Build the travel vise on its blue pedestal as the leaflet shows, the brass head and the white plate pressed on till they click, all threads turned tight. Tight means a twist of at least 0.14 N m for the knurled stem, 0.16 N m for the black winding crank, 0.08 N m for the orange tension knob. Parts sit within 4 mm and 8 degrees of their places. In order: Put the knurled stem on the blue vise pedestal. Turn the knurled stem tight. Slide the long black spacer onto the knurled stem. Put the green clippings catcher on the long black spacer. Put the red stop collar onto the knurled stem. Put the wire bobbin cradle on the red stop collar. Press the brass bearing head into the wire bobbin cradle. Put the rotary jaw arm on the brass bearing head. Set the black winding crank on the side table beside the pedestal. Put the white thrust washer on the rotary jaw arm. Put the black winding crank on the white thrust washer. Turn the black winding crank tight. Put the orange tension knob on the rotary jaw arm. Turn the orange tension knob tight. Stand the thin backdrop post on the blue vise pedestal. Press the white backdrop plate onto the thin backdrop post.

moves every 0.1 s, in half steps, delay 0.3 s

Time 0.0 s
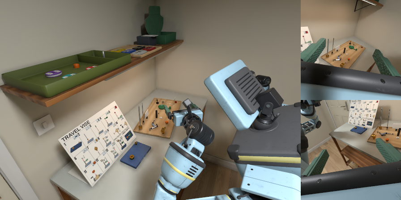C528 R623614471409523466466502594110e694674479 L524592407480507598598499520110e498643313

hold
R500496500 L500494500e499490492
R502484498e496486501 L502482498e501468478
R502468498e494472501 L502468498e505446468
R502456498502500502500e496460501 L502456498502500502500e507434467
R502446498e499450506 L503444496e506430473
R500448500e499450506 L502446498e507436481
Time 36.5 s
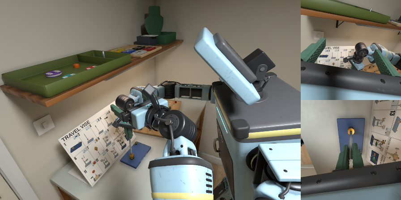C528 R462648417500600500413500550009e520602467 L476561364437507577577499563110e514599256

R504500501500614500500
R502500500500614500500
R502500500500616500500
R502500500500614500500
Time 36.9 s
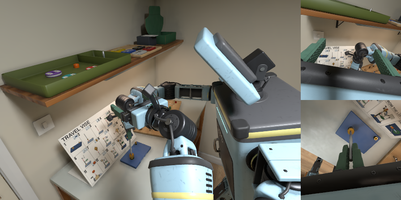C528 R462648417500600500482500598009e520603467 L476561364437507577577499563110e514599256

R502500498500614500500
R502500498500614500500
R502500498500614500500
R502500498500614500500
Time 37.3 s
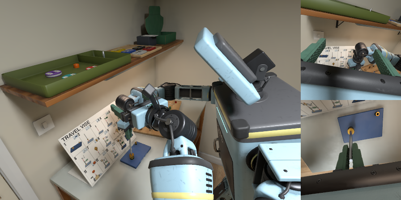C528 R462649417500600501564499577009e520605467 L476561364437507577577499563110e514599256

R502500498500610500500
R502500498500592500500
R500500498500564500500
R500500498500534500500
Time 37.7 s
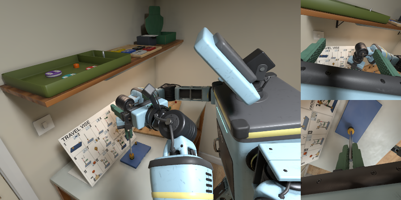C528 R462649417500600501600500501009e520606466 L476561364437507577577499563110e514599256

R500500498500512500500
hold
hold
R500500498500498500513
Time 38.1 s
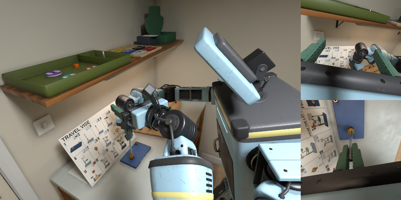C528 R462649417500600501592500462009e520607466 L476561364437507577577499563110e514599256

hold
R500500500500500500500
hold
R500500502500496500500
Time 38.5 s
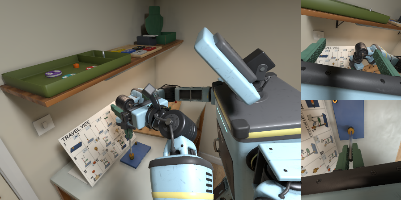C528 R462649417501600501592500462022e520607466 L476561364437507577577499563110e514599256

R500500500500476500500
R500498500500450500500
R500498500500420500500
R500500500500398500500
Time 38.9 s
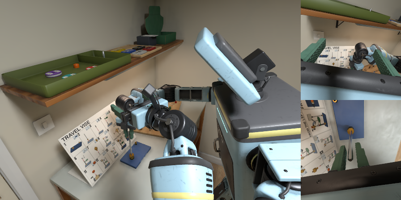C528 R462649417501600501594500465022e520607466 L476561364437507577577499563110e514599256

R500502500500388500500
R500500500500386500500
R500498500500386500500
R500500500500384500500
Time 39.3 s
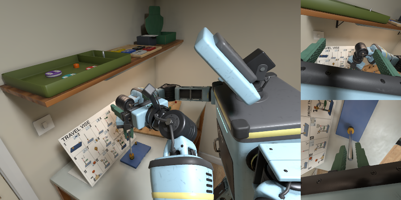C528 R462649417500600501596499529022e520605466 L476561364437507577577499563110e514599256

R500502500500386500500
R500500500500386500500
R502498500500386500500
R500500500500386500500
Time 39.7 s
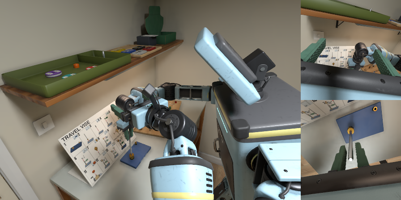C528 R462649417500600501539499592022e520604467 L476561364437507577577499563110e514599256

R500500500500386500500
R500500500500384498500
R500500500500384498500
R500500500500386500500
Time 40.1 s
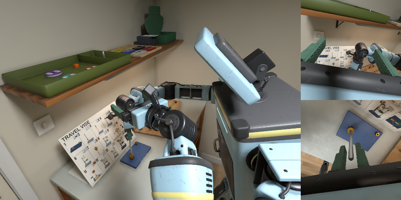C528 R462649417500600501456499590022e520602467 L476561364437507577577499563110e514599256

R500500500500386500500
R500500500500384500500
R500500500500386500500
R500500500500386498500
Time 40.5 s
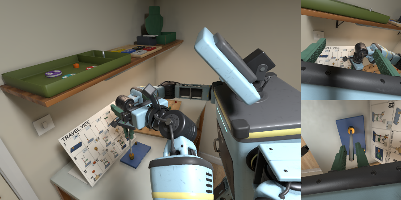C528 R462649417500600501403500524022e520601467 L476561364437507577577499563110e514599256

R500500500500386498500
R500500500498384500500
R500500500498384500500
R500500500500390500500
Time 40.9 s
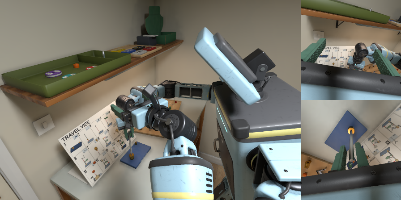C528 R462649417501600501419501441022e520600467 L476561364437507577577499563110e514599256

R500500500502410500500
R500500500500436500478
R500500500500464500500
hold
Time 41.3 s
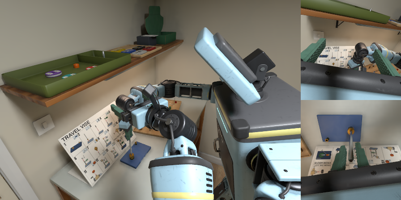C528 R462649417500600501490501401022e520599468 L476561364437507577577499563110e514599256

hold
R500500500500506500500
R500500500500526500500
R500500500500550500500
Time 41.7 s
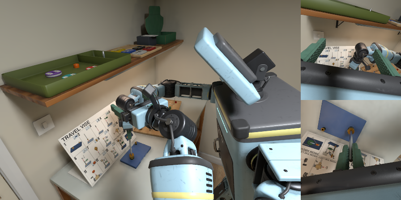C528 R462649417500600501513501401009e520599468 L476561364437507577577499563110e514599256

R500500500500578500500
R500500500500602500500
R500500500500612500500
R500500500500616500500
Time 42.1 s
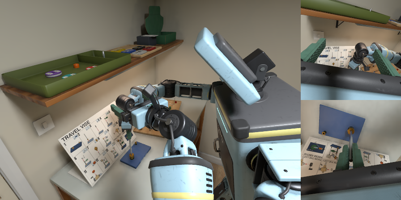C528 R462649417500600501485501401009e520600468 L476561364437507577577499563110e514599256

R500500500500616500500
R500500502500614500500
R502500502500614500500
R502500502500616500500
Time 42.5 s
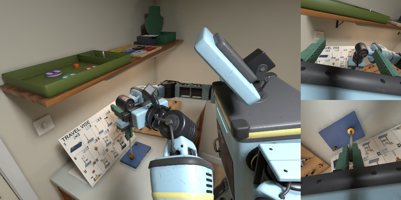C528 R462649417500600501416501446009e520601467 L476561364437507577577499563110e514599256

R502500502500616500500
R502500502500614500500
R502500502500614500500
R504500501500614500500
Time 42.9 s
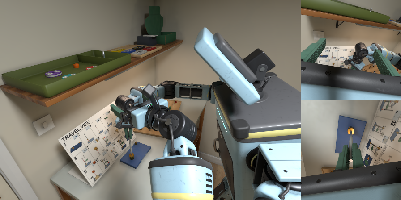C528 R462649417500600501404500529009e520602467 L476561364437507577577499563110e514599256

R504500501500614500500
R504500501500614500500
R504500501500616500500
R504500501500614500500
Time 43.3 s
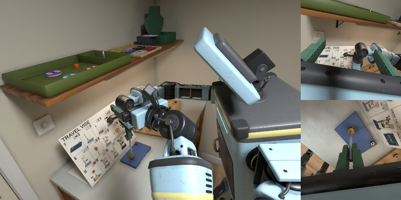C528 R462649417501600500460500592009e520603467 L475561364437507577577499563110e514599256

R504500499500614500500
R504500499500616500500
R504500499500614500500
R502500498502614500500
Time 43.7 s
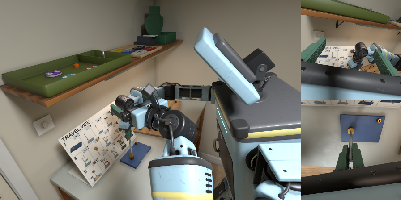C528 R462649417501600500545500589009e520604467 L476561364437507577577499563110e514599256

R502500498502614500500
R502500498500610500500
R502500498500590500500
R502500498500566500500
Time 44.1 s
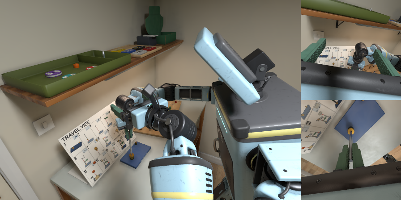C528 R462649417500600500597499523009e520606466 L476561364437507577577499563110e514599256

R500500498500536500500
hold
R502500500500502500500
hold
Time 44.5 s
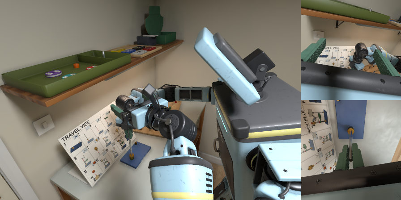C528 R462649417500600500593500464009e520607466 L476561364437507577577499563110e514599256

hold
R502500500500500500521
hold
hold
hold
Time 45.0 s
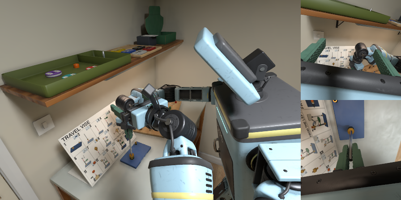C528 R462649417500600501592500462009e520607466 L476561364437507577577499563110e514599256

R498498500500496500500
R498486500500482500500
R500474500500464500500
R500464500500450500500
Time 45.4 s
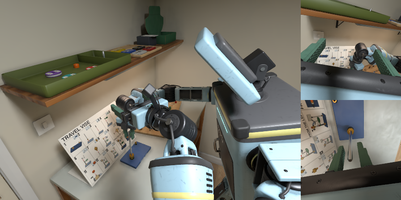C528 R463649417500600501593500462030e520607466 L476561364437507577577499563110e514599256

R499460504502442502500e499466508
R500456514501440510500e510460530
R500456526497442520500e521470550
R498456540495448532500
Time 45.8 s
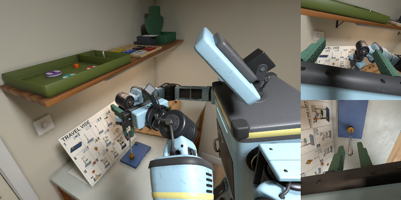C528 R462643417500600501600500491030e520602467 L476561364437507577577499563110e514599256

R497462548494454540500
R499462550492454541500
R499460550492454541500e564520578
R502462545494454540500
